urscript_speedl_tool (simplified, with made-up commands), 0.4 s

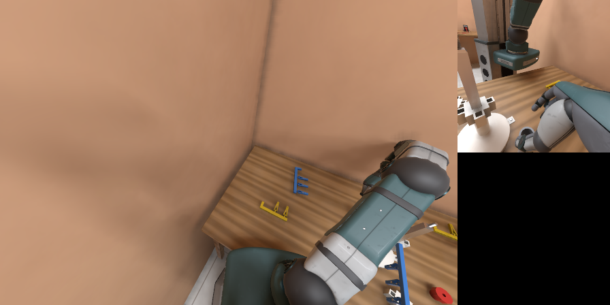R 573 577 275, 3 84 -54, -100 1 -4, 35, tips 15 12 124, 15 81 126, 6 43 74. Base. Head 8 46. Camera 719, 0 72 69, 100 0 0

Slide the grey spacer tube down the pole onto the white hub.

speedl(in_tool([-0.004, -0.003, 0.006, -0.01, -0.02, -0.04]), a=5)
rq_move(163)
set_thumb([0.000, 0.000, 0.000])
set_index([0.000, 0.000, 0.000])
set_middle([0.000, 0.000, 0.000])
set_base([0.000, 0.000, 0.000])
set_head([0.00, 0.00])
